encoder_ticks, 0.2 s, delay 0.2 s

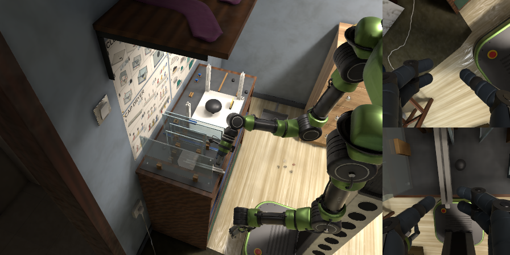R joints -19 2 99 42 -79 103, 490 6 897, 17 13 -98, 4 -99 -12, 29, tips 0 -24 146, 12 22 147, -12 23 147. L joints 5 -15 78 19 -84 33, 301 220 655, 19 12 -97, -69 -69 -22, 36, tips 0 27 146, 12 -26 146, -12 -26 146. Torso joints 708. Base. Camera 319 803 2105, 24 -60 -76, -93 -36 0
1833,2073,3176,2530,1152,3224,29,0,-24,146,12,22,147,-12,23,147,2110,1877,2935,2266,1097,2420,36,0,27,146,12,-26,146,-12,-26,146,708,0,0,2048

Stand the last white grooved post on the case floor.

1832,2077,3135,2538,1180,3199,29,0,-24,145,12,23,147,-12,23,147,2110,1877,2935,2266,1097,2420,36,0,27,146,12,-26,146,-12,-26,146,707,0,0,2048
